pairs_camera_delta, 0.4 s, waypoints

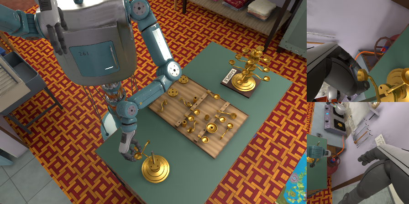R -299 -213 738, 6 54 84, 15 82 -54, 96, tips 15 -12 123, 21 106 124, 4 106 125. L -73 234 964, 51 66 55, 54 -75 39, 17, tips 16 -24 124, 16 -67 125, 6 -45 63. Base. Camera 1939, -7 -54 -84

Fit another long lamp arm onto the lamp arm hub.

R: position x=+0 y=+0 z=+0 rotation rx=+0.1 ry=+0.0 rz=+0.0 | L: position x=-1 y=+75 z=-25 rotation rx=-1.5 ry=+3.3 rz=+7.2 grip=-15 thumb thumb_x=+1 thumb_y=-17 thumb_z=-5 index index_x=+3 index_y=+19 index_z=-6 middle middle_x=+0 middle_y=+0 middle_z=+0 | base forward=+0 left=+0 turn_left=+0.0
